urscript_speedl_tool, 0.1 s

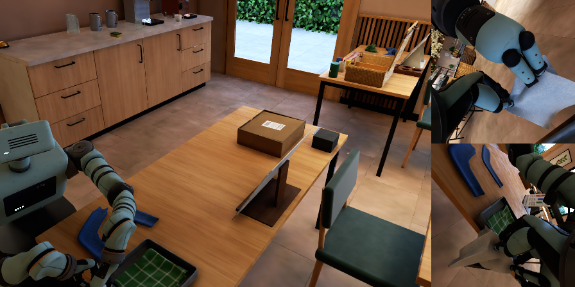R -337 862 658, 17 98 -12, 56 0 83, 0, tips 13 31 104, 17 44 103, 3 42 107. L -281 863 613, 17 98 -12, 53 1 85, 0, tips 15 -30 105, 18 -41 105, 4 -40 105. Base. Camera 968, 1 50 87, 100 -2 0

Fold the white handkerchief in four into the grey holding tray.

speedl(in_tool([0.007, 0.032, 0.058, 0.00, 0.00, 0.00]), a=5) # right
rq_move(255) # right
set_thumb([0.000, 0.000, 0.000]) # right
set_index([0.000, 0.000, 0.000]) # right
set_middle([0.000, 0.000, 0.000]) # right
speedl(in_tool([0.008, 0.034, 0.051, 0.00, 0.00, 0.00]), a=5) # left
rq_move(255) # left
set_thumb([0.000, 0.000, 0.000]) # left
set_index([0.000, 0.000, 0.000]) # left
set_middle([0.000, 0.000, 0.000]) # left
set_base([0.000, 0.000, 0.00])
